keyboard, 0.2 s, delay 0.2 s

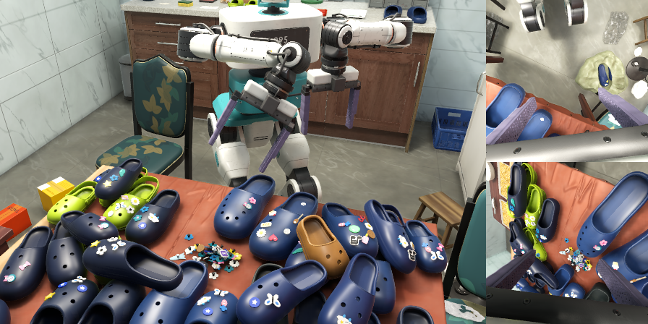R -12 528 905, -50 82 -27, 86 50 -8, 128. L 237 556 1106, 0 100 0, 96 0 28, 128. Camera 732, 0 52 85, 100 0 0

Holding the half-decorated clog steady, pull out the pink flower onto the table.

R> f16 L> f15
